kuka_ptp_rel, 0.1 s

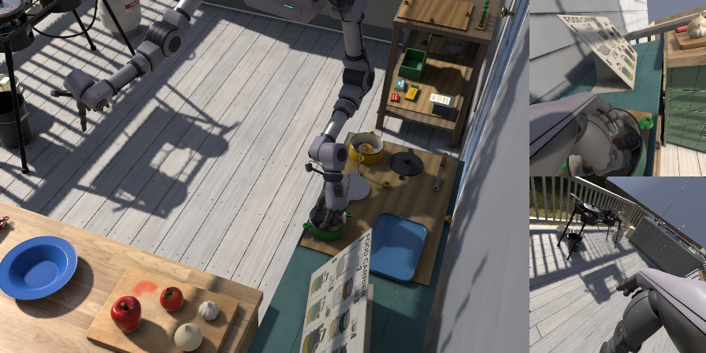R joints 53 6 33 -20 -109 142, 576 -420 260, 13 -3 -99, -84 -53 -9, 96, tips 15 -12 123, 26 105 124, 5 106 125, -16 106 122, -40 102 103. L joints -16 10 85 -20 -37 75, 391 382 51, 24 -20 -95, -63 -78 0, 36, tips 15 -21 124, 23 -72 125, 5 -73 126, -11 -40 65, -27 -37 59. Torso joints 708. Base. Camera 1545 869 1500, -60 -37 -71, -53 85 1

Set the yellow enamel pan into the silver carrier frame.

L: PTP_REL {A1 -0.84, A2 0.66, A3 3.98, A4 1.44, A5 -3.07, A6 -1.08}
L: GRIP(34.2)
L: SET_thumb({thumb_x -0.1, thumb_y -1.7, thumb_z 0.0})
L: SET_middle({middle_x 0.0, middle_y 1.7, middle_z 0.0})
